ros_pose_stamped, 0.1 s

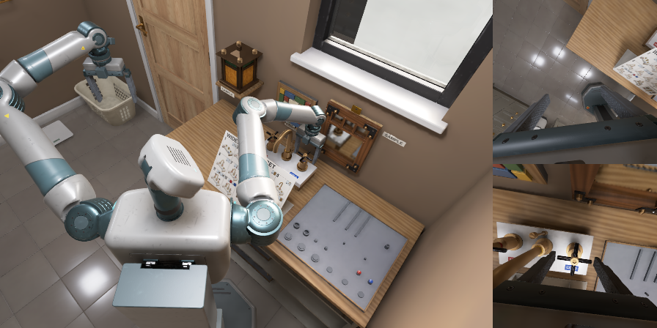R 635 -482 164, -1 0 -100, -66 -75 0, 96. L 606 323 514, 0 0 -100, 0 -100 0, 128. Base. Camera -328 -185 1279, 63 -1 -78, 2 -100 2
right_pose: {position: {x: 0.6352, y: -0.4820, z: 0.1636}, orientation: {x: 0.935, y: -0.353, z: -0.003, w: 0.001}}
right_gripper: {position: 0.0958}
left_pose: {position: {x: 0.6055, y: 0.3225, z: 0.5140}, orientation: {x: 1.000, y: 0.000, z: -0.001, w: 0.000}}
left_gripper: {position: 0.1280}
base: {forward: 0.0000, left: 0.0000, turn_left: 0.000}

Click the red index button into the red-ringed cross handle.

right_pose: {position: {x: 0.6351, y: -0.4812, z: 0.1778}, orientation: {x: 0.935, y: -0.354, z: -0.002, w: 0.001}}
left_pose: {position: {x: 0.6052, y: 0.3227, z: 0.5142}, orientation: {x: 1.000, y: 0.000, z: -0.001, w: 0.000}}
base: {forward: -0.0001, left: 0.0001, turn_left: 0.000}
